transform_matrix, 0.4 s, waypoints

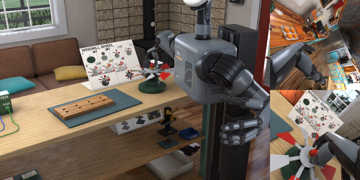R 72 -667 173, 2 -1 -100, 49 -87 2, 37, tips 17 20 124, 26 74 125, 6 74 124, -13 41 62. L 235 530 408, 89 -45 -1, -42 -84 34, 96, tips 17 13 122, 29 -106 123, 6 -107 125, -18 -107 121. Base. Camera 623 1163 772, -21 -90 -38, -97 24 -3
right matrix: 0.873 0.487 0.019 0.072 0.487 -0.873 -0.007 -0.667 0.013 0.016 -1.000 0.173; gripper: 0.037; thumb: 0.017 0.020 0.124; index: 0.026 0.074 0.125; middle: 0.006 0.074 0.124; ring: -0.013 0.041 0.062
left matrix: 0.159 -0.421 0.893 0.235 0.300 -0.841 -0.451 0.530 0.940 0.340 -0.007 0.408; gripper: 0.096; thumb: 0.017 0.013 0.122; index: 0.029 -0.106 0.123; middle: 0.006 -0.107 0.125; ring: -0.018 -0.107 0.121
base: 0.000 0.000 0.000

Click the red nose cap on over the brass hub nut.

right matrix: 0.873 0.487 0.019 0.072 0.487 -0.873 -0.007 -0.667 0.013 0.015 -1.000 0.184; ring: -0.013 0.040 0.066
